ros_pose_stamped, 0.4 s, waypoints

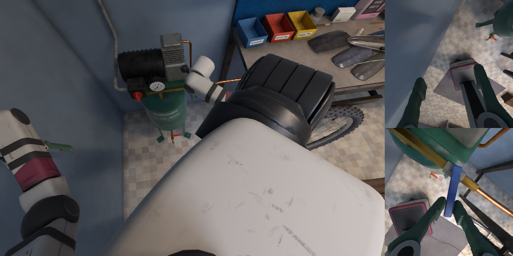R 350 -443 787, 16 -10 -98, -42 -91 3, 15. L 535 93 888, -6 3 -100, 0 -100 -3, 100. Camera 111 -82 1436, 22 -31 -92, -81 -59 0
right_pose: {position: {x: 0.3497, y: -0.4429, z: 0.7874}, orientation: {x: 0.973, y: -0.211, z: 0.092, w: 0.033}}
right_gripper: {position: 0.0153}
left_pose: {position: {x: 0.5355, y: 0.0931, z: 0.8878}, orientation: {x: -0.999, y: -0.001, z: 0.029, w: 0.016}}
left_gripper: {position: 0.1000}

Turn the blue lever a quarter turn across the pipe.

right_pose: {position: {x: 0.3621, y: -0.4248, z: 0.7874}, orientation: {x: 0.928, y: -0.359, z: 0.086, w: 0.046}}
right_gripper: {position: 0.0002}
left_pose: {position: {x: 0.5363, y: 0.0930, z: 0.8882}, orientation: {x: -0.999, y: 0.000, z: 0.028, w: 0.017}}
